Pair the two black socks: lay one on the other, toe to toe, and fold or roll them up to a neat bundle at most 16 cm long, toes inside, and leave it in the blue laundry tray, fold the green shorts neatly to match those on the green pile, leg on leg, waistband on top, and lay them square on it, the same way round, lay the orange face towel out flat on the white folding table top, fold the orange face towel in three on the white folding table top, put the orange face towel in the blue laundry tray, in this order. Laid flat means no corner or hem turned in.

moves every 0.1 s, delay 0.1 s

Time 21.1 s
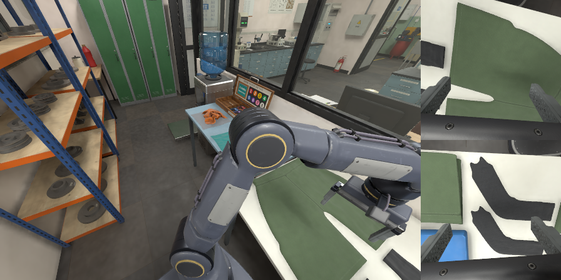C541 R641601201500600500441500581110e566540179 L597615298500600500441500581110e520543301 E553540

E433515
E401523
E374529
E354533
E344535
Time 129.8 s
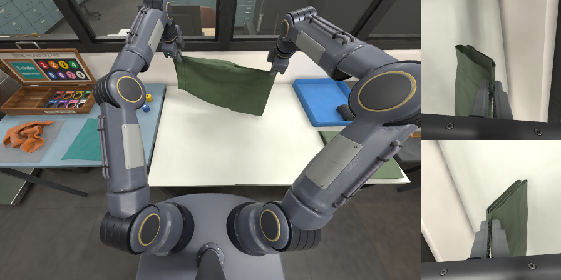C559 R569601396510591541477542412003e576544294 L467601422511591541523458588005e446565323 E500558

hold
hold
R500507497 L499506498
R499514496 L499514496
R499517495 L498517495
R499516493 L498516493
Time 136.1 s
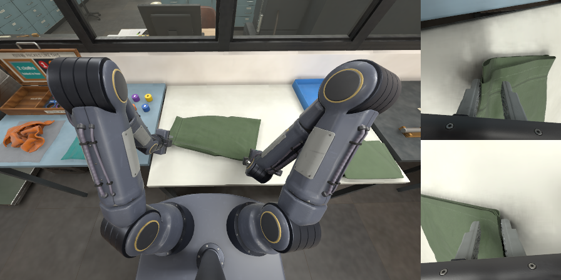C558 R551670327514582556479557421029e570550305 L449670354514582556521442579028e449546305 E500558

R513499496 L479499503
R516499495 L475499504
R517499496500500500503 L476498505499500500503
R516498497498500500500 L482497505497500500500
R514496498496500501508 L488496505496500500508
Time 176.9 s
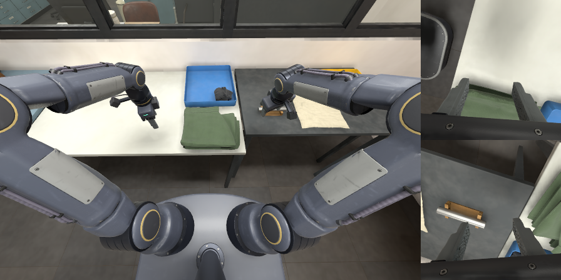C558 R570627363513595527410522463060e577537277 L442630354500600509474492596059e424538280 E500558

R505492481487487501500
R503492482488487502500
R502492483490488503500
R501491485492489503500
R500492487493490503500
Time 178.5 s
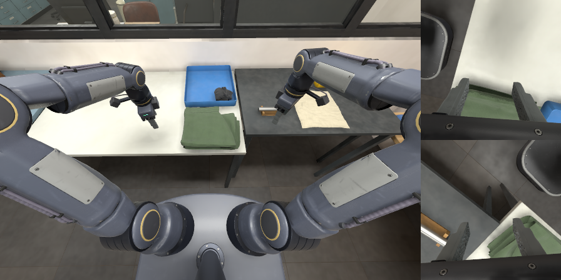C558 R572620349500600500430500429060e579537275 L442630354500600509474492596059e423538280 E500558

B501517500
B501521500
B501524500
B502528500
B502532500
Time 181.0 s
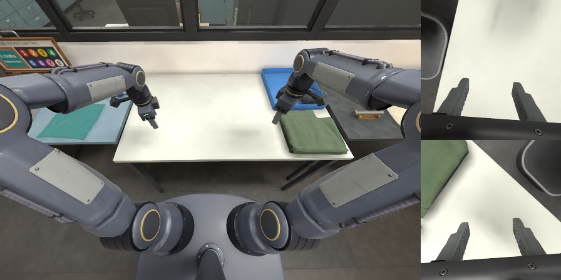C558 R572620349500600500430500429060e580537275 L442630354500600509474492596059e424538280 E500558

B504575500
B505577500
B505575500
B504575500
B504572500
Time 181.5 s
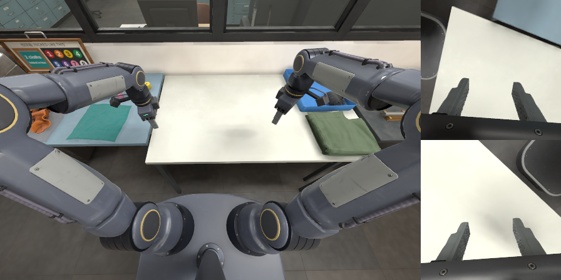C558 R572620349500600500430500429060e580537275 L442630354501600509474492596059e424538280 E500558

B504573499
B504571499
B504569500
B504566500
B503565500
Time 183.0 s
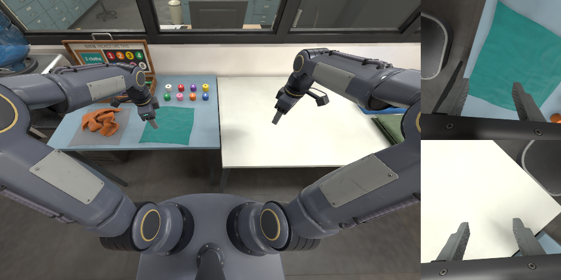C558 R572620349500600500430500429060e580537275 L442630354501600509474492596059e424538280 E500558

B502528500
B501524500
B501520500
B501516500
B501511500
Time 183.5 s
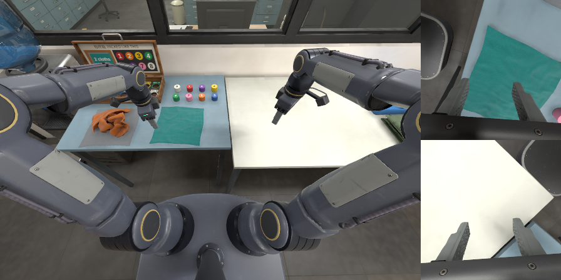C558 R572620349501600500430500429060e580537275 L442630354501600509474492596059e424538280 E500558

B500507500
hold
B501504500
B502511500
B504520500
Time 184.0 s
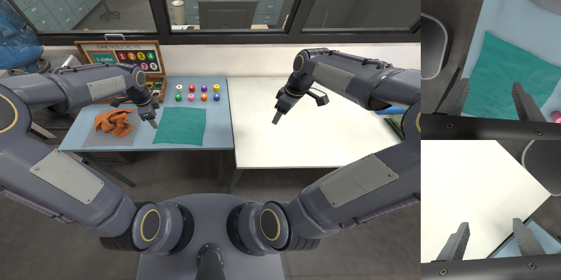C558 R571620349500600500430500429060e580537275 L442630354500600509474492596059e424538280 E500558

R497499499500500500500 B505528500
B506534501
R499499499 B508541501
B509547501
B510554501
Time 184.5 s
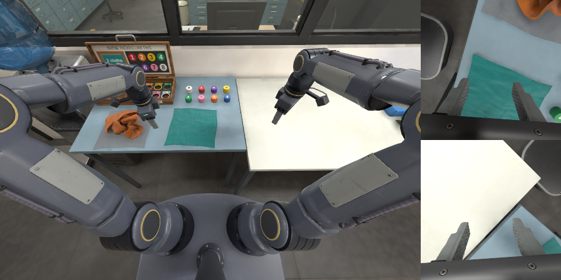C558 R571620349500600500430500429060e579537275 L442630354500600509474492596059e423538280 E500558

B510558502
B512563501
B512565501
B513569501
B513570502
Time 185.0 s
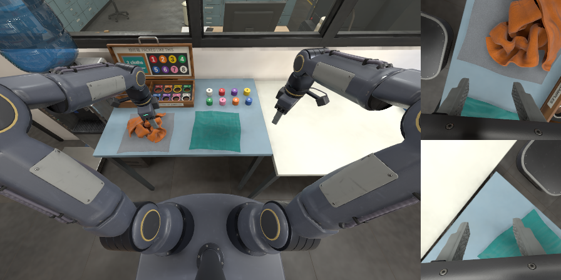C558 R572620349500600500430500429060e580537275 L442630354500600509474492596059e423538280 E500558

B513571502
B513571502
B512568502
B512567501
B512565501
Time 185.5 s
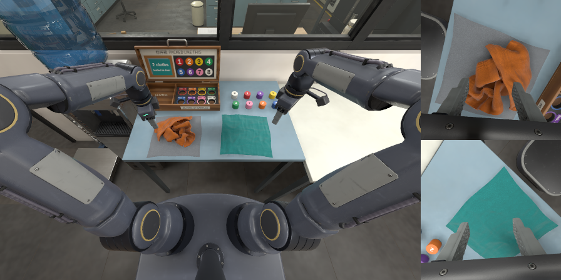C558 R572620349500600500430500429060e583537274 L442630354500600509474492596059e427538280 E500558

B511560501
B510554502
B509549501
B508543501
B507537501
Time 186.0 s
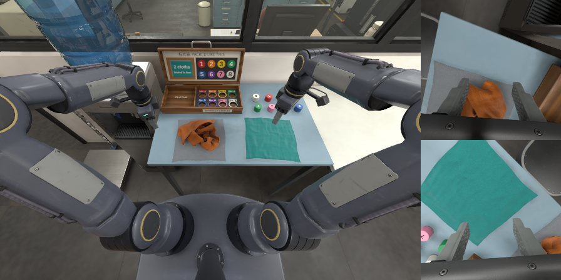C558 R572620349500600500430500429060e582537274 L442630354501600509474492596059e426538280 E500558

B506529501
B504522500
B502514500
hold
hold
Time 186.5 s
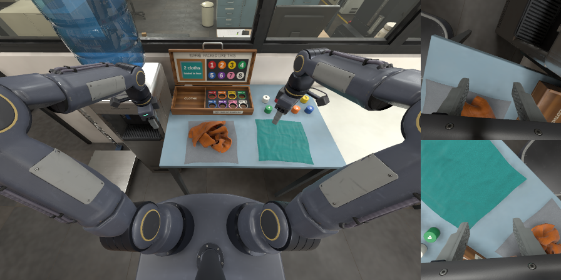C558 R572620349500600500430500429060e581537275 L442630354501600509474492596059e424538280 E500558

hold
hold
hold
R489503502500503500500 L507502497500495500500
R479508505500507500497 L516504495499490500497
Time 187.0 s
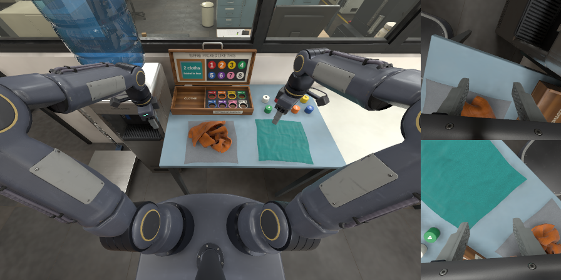C558 R570620350500600500429500430060e580537276 L443630354500600509471492595059e424538281 E500558

R471511507500509500500 L521506494498486499500
R468512509500510500500 L523506493498484499500
R465513509500510500500 L526507492498483499500
R464513509501511500496 L527507492498483499496
R463514510501511500500 L527507492498482499500
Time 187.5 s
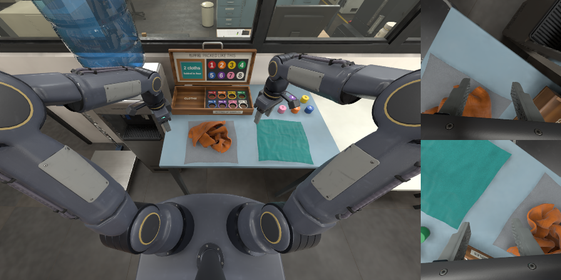C558 R553627355500600500417500445053e574539286 L456634350499600505445496583052e429538284 E500558

R463514510500511500500 L527507492498482499500
R464513510500511500500 L526507493498482499500
R467512508500510501497 L524507494498484499500
R471511507501509501500 L522505494498486499500
R476509506501507500500 L519504494499488499497
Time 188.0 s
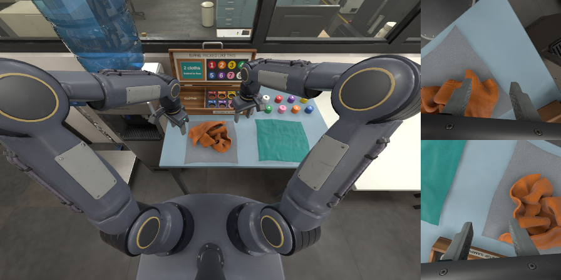C558 R534635360500600500408500462050e565542296 L469638347500600501422499562052e435538289 E500558

R486505503500504500500 L511502496499493500500
R495501500
hold
L500499499501500499500
hold
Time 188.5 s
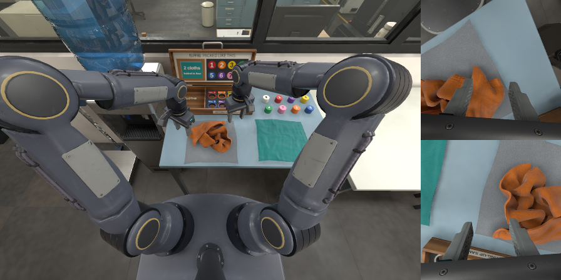C558 R531636361500600500406500465050e563543299 L472639346500600500418500557049e436538290 E500558

L499500499500500500500
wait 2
L500499499
R500499500
R501500503501496502500 L502501499502498499500
R503501507502492505500 L503503499505497498500
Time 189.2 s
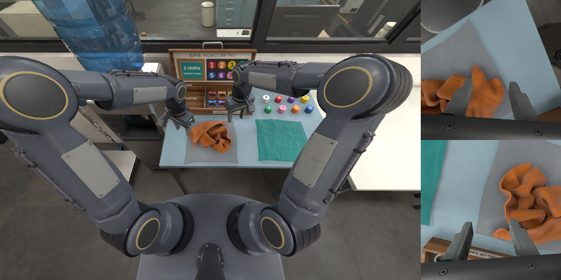C558 R531636362500600500407500464050e563543299 L472639346500600500418500557049e436538290 E500558

R504501509503489507500 L503503498506496498500
R503501510503488507500 L504503498507496497500
R503502510504487507500 L504504498508496497500
R503503510504487507500 L504505498507495497497
R503504510504486508500 L504505498507495497500
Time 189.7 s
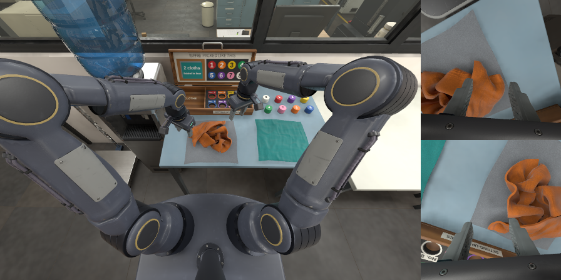C558 R533638368486599504418491443050e570546300 L474641346505599514413498549049e436536286 E500558

R502505510503485508500 L504505498508495497500
R502505510503484509500 L504504498509494497500
R501506509504484509500 L504505498509494497500
R501507509504484509500 L504505498509494497500
R500507508504483509500 L504505498509494497500
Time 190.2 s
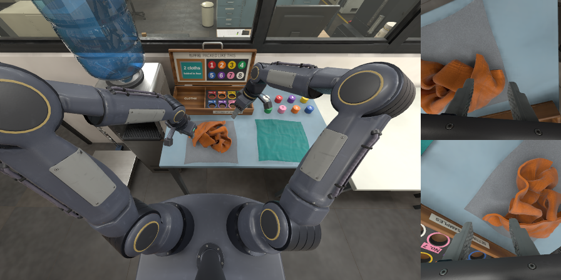C558 R534641373469595504441484421050e578552305 L476645345508595530408496539046e438535282 E500558

R499507507504483510500 L504505498510494496500
R499507506504484510500 L504505498510495496500
R499507506504484509500 L504505498509494497497
R499508505504484509500 L504505498508494497500
R498507504505486508500 L504504497508495497500
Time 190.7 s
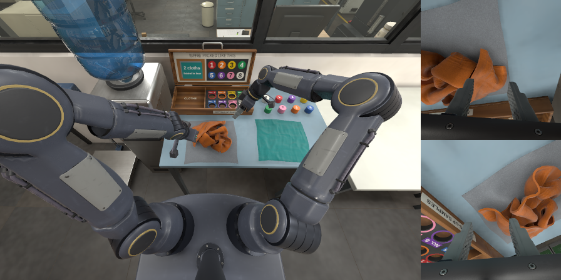C558 R533645377452588498472482406050e586562311 L479648345510588547404496528046e450532278 E500558

R498506502505490507500 L503506496506496497500
R498506502506491507500 L502504496505496498500e580509478
R498508503506490507500 L502501499506495498500e581519476
R496509503507489507500 L502501499508495497500
R496510502507489508500 L502502499508495497500
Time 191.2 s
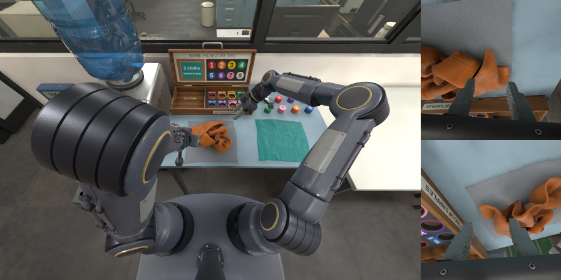C558 R532649379442582497490489401050e592571314 L480650343510582556402498521043e489539266 E500558

R496509501506489508500 L502502499508495497500
R496509501506490507500 L502503499507496498500
R496508500505492505500 L501502499506497498500
R498504500503496503500
hold
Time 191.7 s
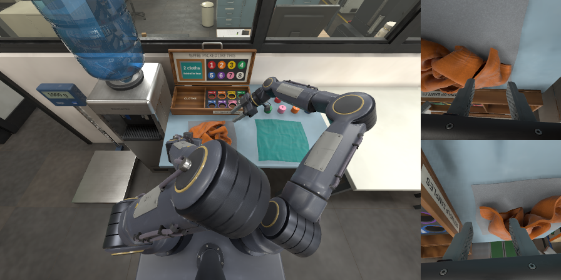C558 R530655380433574494509500400050e595579317 L481651343509574566401500514043e506550261 E500558

hold
hold
R499499499
hold
R498499499
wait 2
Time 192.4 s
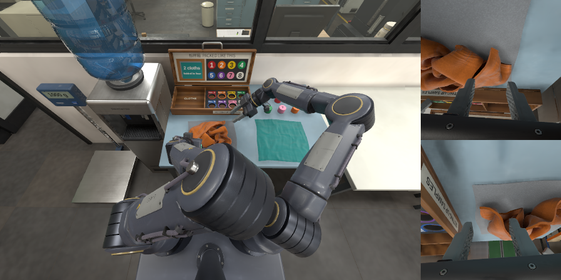C558 R530654380433574494509500400050e596579317 L481651343509574566401500514043e505550261 E500558

R499499499 L499500499500500500497
R497501499 L499504499
R495503500 L498508499
R493506500 L498511499
R492507500500500500503 L499512499
R491507500 L499513499
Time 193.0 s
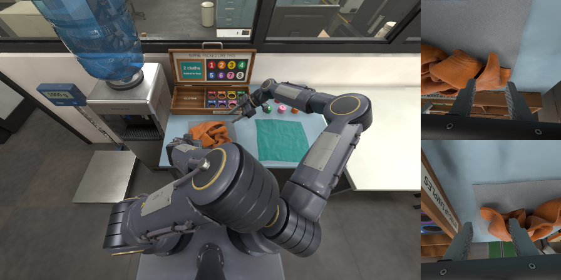C558 R528657380433574494509500400050e595581318 L481656343509574566401500514040e511555264 E500558

R491507500 L499513499
R490508500 L499512499
R489509499 L499511501
R490509499 L500511503e511516508
R490509499 L501510505
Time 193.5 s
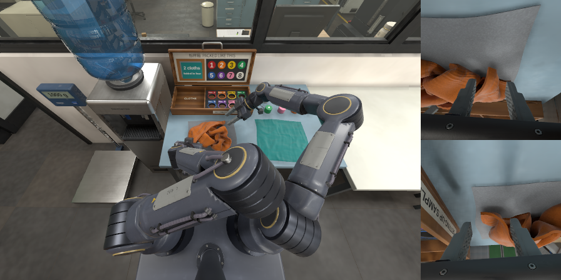C558 R523661381433574494509500400053e592584321 L481662344509574566401500514040e517563268 E500558

R490508498 L500508507
R490508498 L500507508
R492507498 L500507507
R493506498 L500505506
R495503499 L500502504
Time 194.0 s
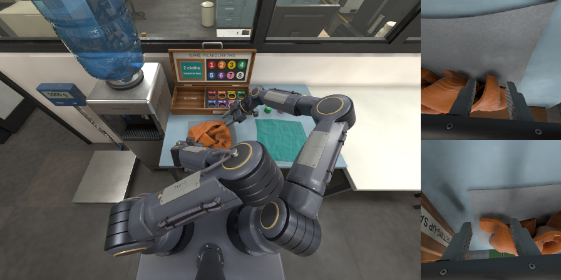C558 R519666380433574494509500400053e591586323 L482666348509574566401500514040e519568273 E500558

hold
L499500499
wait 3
R499499499500500500491 L499499499500500500492
hold
hold
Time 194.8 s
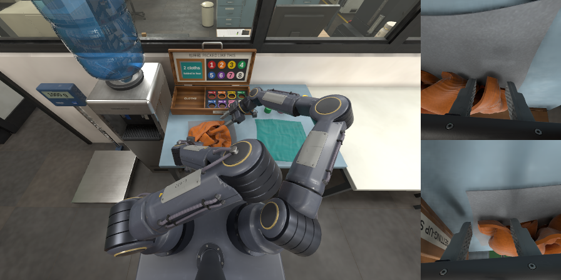C558 R518666380433574494509500400053e590586323 L482667349509574566401500514040e519568274 E500558

hold
hold
hold
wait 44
R499499499500500499490 L499500500500500500493
R499499498
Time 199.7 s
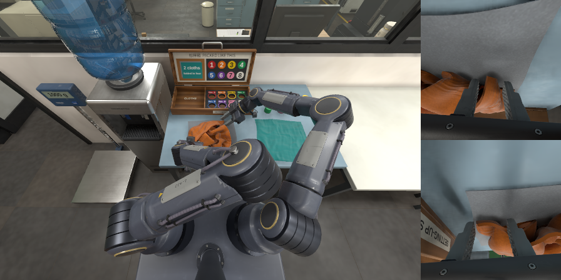C558 R518666380433574494509500400044e590586323 L482667349509574566401500514032e519568274 E500558

hold
hold
hold
hold
R499500499500500500490 L499499500501500500492
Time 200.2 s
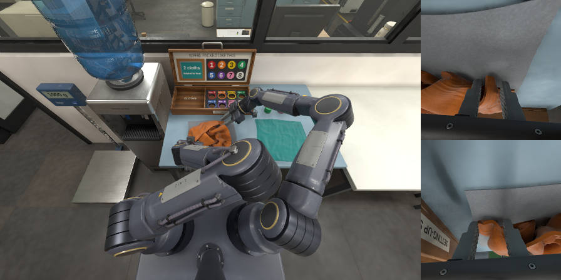C558 R518666380434575494509500400034e590585323 L482667349509575566401500514025e519568274 E500558

R498500499500500500490
hold
hold
R499499499501500500492 L499500499500500499494
hold
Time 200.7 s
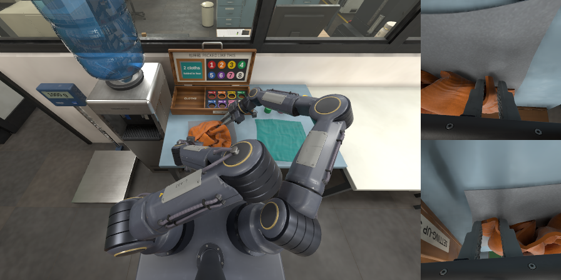C558 R518667380434574494509500400016e590586323 L482667349509574567401500514011e519569274 E500558

R499499498500500500500
L500499500
R499499499
hold
hold
R499499499500500500492 L499499499500500500496
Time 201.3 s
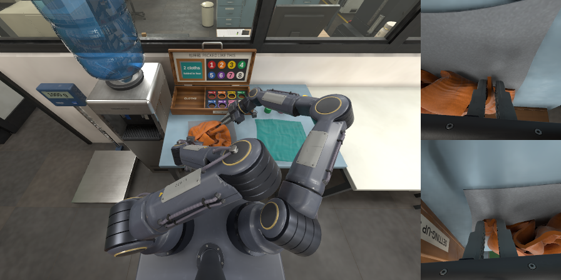C558 R518666380433574494509500400016e590586323 L482667349510574567401500514011e519568274 E500558

R499499499500500500492
R499499499500500500492
hold
R499500499500500500503
hold
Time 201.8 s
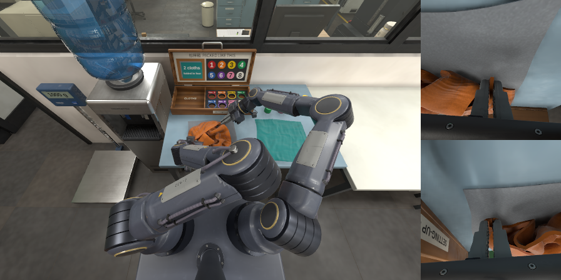C558 R518666380433574494509500400008e590586323 L482667349510574566401500514005e519568274 E500558

R499499499500500500495 L499500499500500500495
L499500500
hold
hold
hold
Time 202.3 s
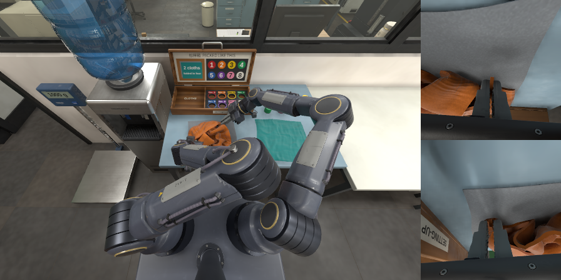C558 R518666380433574494509500400003e590586323 L482667349509574566401500514003e519568275 E500558

hold
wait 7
R499493499501498498500 L499493499499500500500
R499486499501496496500 L499486499497501501500e485478497
R498481499501495494500 L498482499496502501500e477469497
R499480499501495493500 L498481499496502501500e471466498
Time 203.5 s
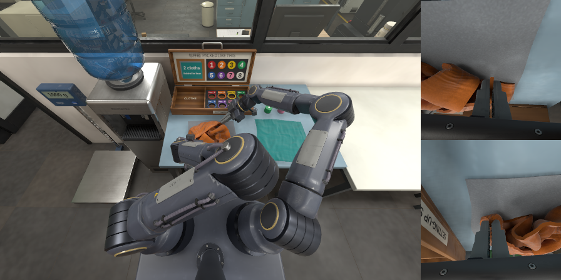C558 R517662380437578491514500401003e588582323 L481662349510577563401500515003e513560274 E500558

R500480499501496493500 L498480499496504502500e464463498
R501478499502496492500 L498479499495506504500e455460498
R501478498502496491500 L497480499493508505500e443459500
R502478497502497491500 L497479501494509506500e434462502
R503481497502498492500 L497479504496509506500e472483494
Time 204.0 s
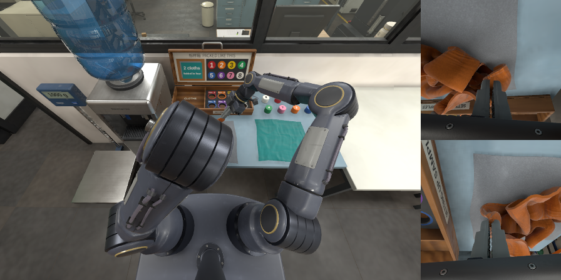C558 R518651379450586490521500402003e581572320 L481652350511583554404495527003e487539273 E500558

R503484496502497493500 L497481504496508506500e512503486
R504484496501497493500 L497484501494508507500
R504483496501498493500 L495484501494508507500
R504484495502498493500 L495485502495508506500
R504486495502498493500 L496487502495508505500
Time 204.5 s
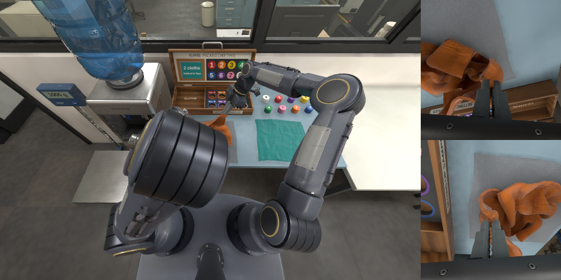C558 R521642377462592491525500403003e577564317 L479642352508589545410488541003e494542267 E500558

R503489496501498495500 L497490502497506504500
L498495501
R500499499500500499500 L499498499500501501500
R500500499
hold
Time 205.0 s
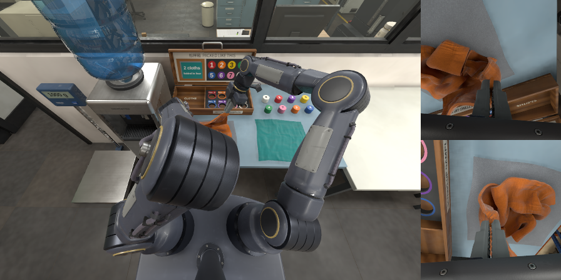C558 R522640377467594491526500403003e576562316 L478640352507590542413485546003e495543266 E500558

hold
hold
hold
R500500499
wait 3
R501492497502501499500 L499493500499504502500
R502485496503502497500 L498485501498507503500
R503480495504502496500 L497480501497509504500
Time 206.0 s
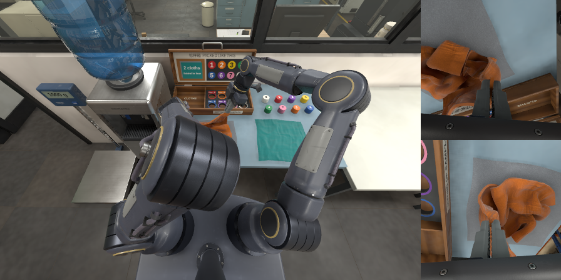C558 R522638376468594493525501403003e576559313 L478638353507591541415484550003e495543265 E500558

R503479495503502496500 L497480502497510505500
R503478495504503496500 L497479502497511505500
R503477495504503496500 L497477502497512505500
R503476494504503496500 L497476502497512506500
R503475493505504496500 L497475502496513506500
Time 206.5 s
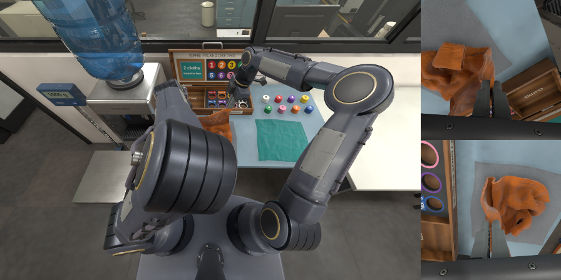C558 R524625374476597502520507402003e575551305 L477625354506594533430480568003e494541264 E500558

R504473493505504495500 L496474502496513506500e490495502
R503472493505504495500 L496473502496513506500
R503473493505504495500 L496473502497513506500
R503473492504504495500 L496473502498513506500e497498502
R503472491504504496500 L496472502499513505500e502501503
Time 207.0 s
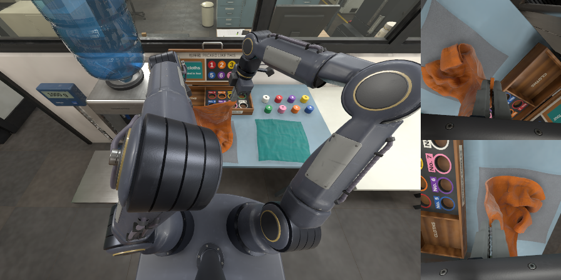C558 R526612371484598511514514402002e574544296 L475612356502596527448478583003e490539265 E500558

R502471491504504497500 L496472503500513504500e505503503
R503472491503504497500 L497472503500513504500e503502504
R502473491503504497500 L497473503500512504500e498500504
R502474491503504497500 L497474502500511503500e499500504
R502474490503503497500 L496474502500511503500e501501505
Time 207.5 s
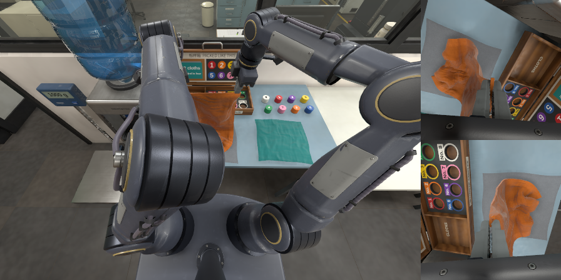C558 R528596366491598519507520402002e573539287 L473596358501597526473476593003e491540266 E500558

R502475491503503497500 L497476502501511503500e499500505
R502476491503504497500 L497477502501510503500e499501505
R502478492502504497500 L497478502500510503500e500502507
R502479492502503497500 L497479502500509503500e498500507
R502481493502502497500 L498481502500508503500e496498505
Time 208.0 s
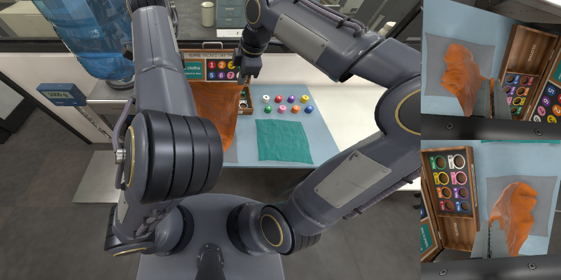C558 R529585362497597523502524403002e572537282 L472585359501597526491474596003e490540269 E500558

R501484493502502498500 L497484501500507502500e498500505
R501490495 L497490500500505502500
R501497498501501499500
hold
R501500499
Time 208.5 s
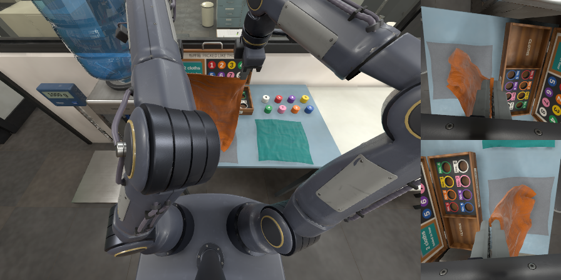C558 R529580360499597526500526403002e572536280 L472580360500597526500474597003e490540270 E500558

hold
hold
hold
hold
hold
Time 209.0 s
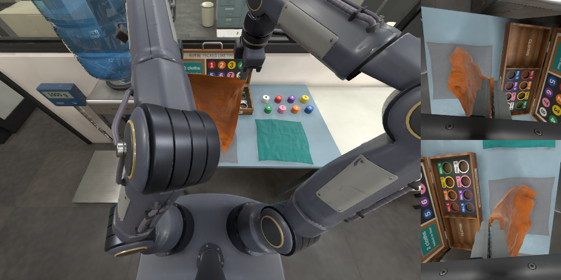C558 R529580360499597526500526403002e572536280 L472580360500597526500474597003e490540270 E500558

hold
hold
hold
hold
hold
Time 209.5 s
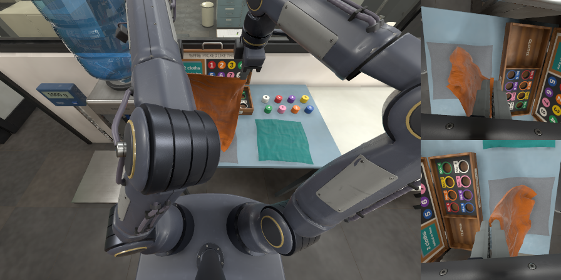C558 R529580360499597526500526403002e572536280 L472580360500597526500474597003e490540270 E500558

hold
hold
hold
R500494500503500499500 L499493499504499500500
R500488499507500499500 L499487499507499500500
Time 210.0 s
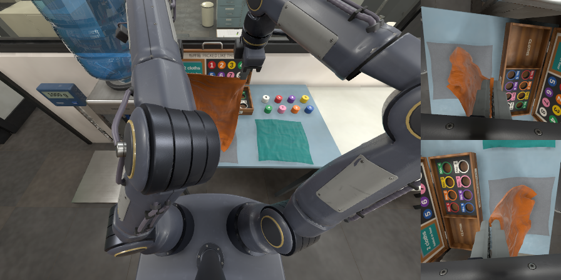C558 R529579360500596527500527404002e572536280 L472579360500596527500473596003e490540269 E500558

R499485498508500500500 L500485498509500500500
R499486499508500500500 L500486498508500500500
R499492500 L499491499505500499500
hold
L499499500501499500500
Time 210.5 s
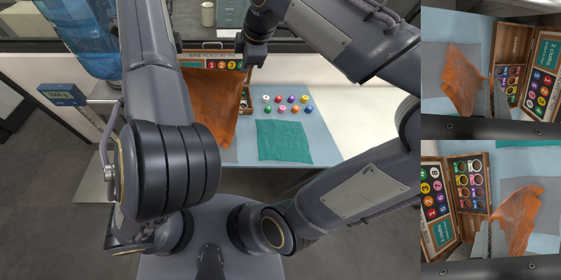C558 R528574360500593537500537407002e573535276 L472574360501593537500463593003e490539264 E500558

R500499499
hold
hold
hold
R500499499 L499499498
